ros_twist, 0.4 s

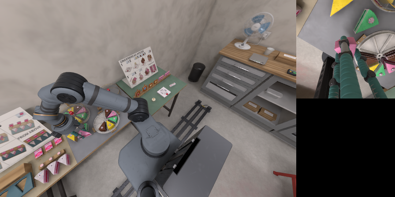R 467 298 107, 0 1 -100, 99 -14 0, 39. Base. Camera -7 117 799, 43 -42 -80, -70 -72 0

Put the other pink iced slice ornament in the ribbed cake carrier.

twist: {linear: {x: 0.069, y: -0.216, z: -0.046}, angular: {x: -0.01, y: 0.00, z: 1.44}}
gripper: {position: 0.031}
cmd_vel: {linear: {x: 0.000, y: 0.000}, angular: {z: 0.000}}
